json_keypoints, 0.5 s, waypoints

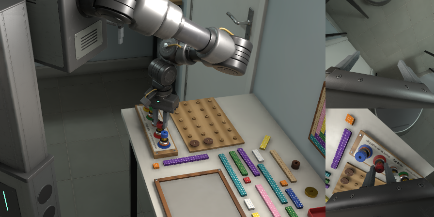R 324 -252 75, 0 0 -100, -4 100 0, 25. L 633 172 170, 0 0 -100, 0 100 0, 110. Camera -801 -832 1010, 73 37 -57, 48 -88 3
{"right": {"points": [323.8, -251.8, 194.8, 325.0, -274.2, 74.8, 323.1, -229.0, 74.9]}, "left": {"points": [632.8, 172.4, 290.5, 632.8, 237.4, 170.5, 632.8, 107.4, 170.5]}}

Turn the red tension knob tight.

{"right": {"points": [323.5, -251.8, 194.6, 322.9, -261.7, 74.6, 324.6, -241.7, 74.6]}, "left": {"points": [632.8, 172.2, 290.4, 632.8, 237.3, 170.5, 632.8, 107.3, 170.4]}}
